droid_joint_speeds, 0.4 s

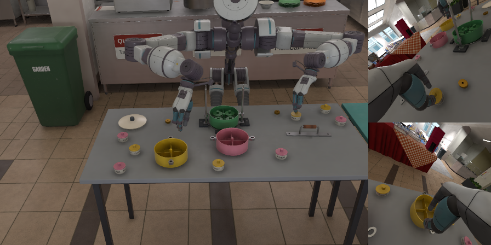R joints 138 48 -97 96 59 -82 75, 883 -282 139, 4 -6 -100, 90 -43 6, 13, tips 21 34 153, 23 82 155, 9 54 93. L joints 117 83 -78 131 77 -55 22, 616 297 70, 5 -2 -100, -87 50 -5, 11, tips 22 -36 153, 23 -80 155, 8 -54 93. Torso joints 282. Camera 2251 -185 1001, -85 -6 -53, -4 100 -4

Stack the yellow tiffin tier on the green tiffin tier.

[-0.10, -0.14, -0.07, -0.49, -0.03, 0.04, 0.20, 0.89, 0.000, 0.000, 0.000, 0.000, 0.000, 0.000, 0.000, 0.000, 0.000, 0.00, 0.00, 0.00, 0.00, 0.00, 0.00, 0.00, 0.91, 0.000, 0.000, 0.000, 0.000, 0.000, 0.000, 0.000, 0.000, 0.000, 0.000]
